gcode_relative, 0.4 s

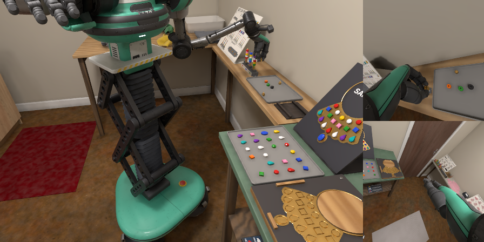R 342 -377 1263, 0 0 -100, 100 0 0, 30, tips 55 104 74, 27 143 97, 5 153 102, -18 145 97, -40 123 85. L 220 592 921, 0 -1 -100, -11 -99 1, 6, tips 14 -36 124, 21 -59 127, 4 -54 124, -12 -50 122, -28 -52 110. Base. Camera 799 -507 1334, -62 57 -55, 70 72 -4

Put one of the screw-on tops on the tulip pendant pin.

T1 G91 G1 X0.0 Y0.0 Z0.0 A0.0 B0.0 C0.0 S29.4
T2 G91 G1 X-32.5 Y28.6 Z15.9 A0.0 B0.3 C16.3 S0.0
T2 M100 (thumb) 0.6 1.0 -0.1
T2 M100 (index) -0.7 1.2 -0.9
